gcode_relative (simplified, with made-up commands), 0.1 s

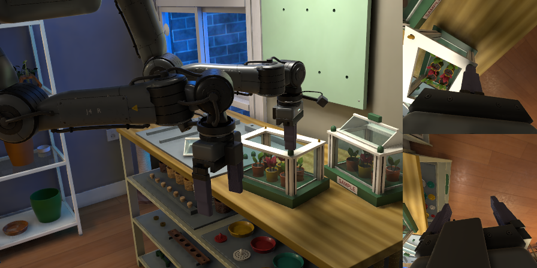R 463 22 253, 0 0 -100, 0 -100 0, 94. L 384 487 187, 0 1 -100, 12 -99 0, 0. Base. Camera 910 -600 643, -58 75 -32, 80 59 -7

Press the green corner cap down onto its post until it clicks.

T2 G91 G1 X0.6 Y-0.1 Z5.1 A0.0 B0.0 C0.0 S34.0
